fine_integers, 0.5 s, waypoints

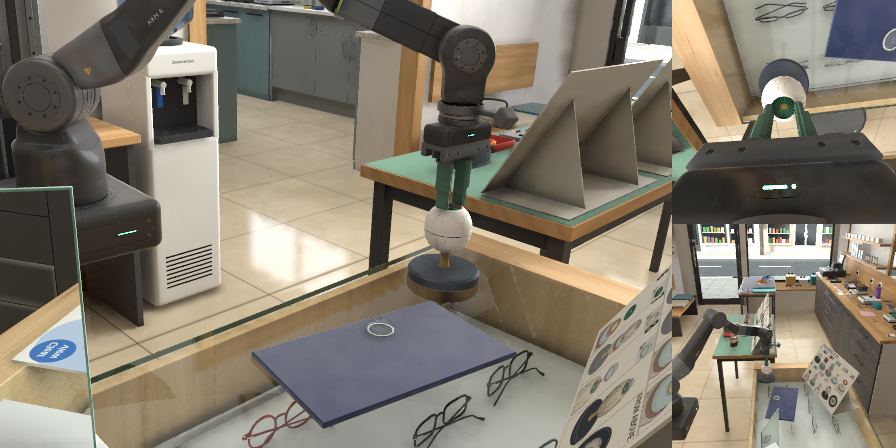R 568 413 935, 0 0 -100, 0 -100 0, 30. Camera 1195 -416 1264, -69 64 -35, 67 74 4
56768,41334,93487,31389,10,70,3026

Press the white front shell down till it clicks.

56688,41346,92154,31390,15,53,3026
